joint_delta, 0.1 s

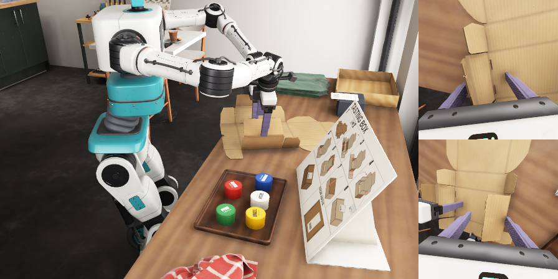R joints 85 39 -93 93 97 -69 53, 492 -112 102, 1 32 -95, -3 -95 -32, 100. L joints 94 17 -120 81 97 -65 60, 498 106 18, 1 6 -100, -4 -100 -6, 99. Torso joints 357. Base. Camera 224 -1336 685, 5 88 -47, 100 -7 -1

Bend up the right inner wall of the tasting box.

R483486514494509525495499 L490483492485496497507501 T499 B500500500
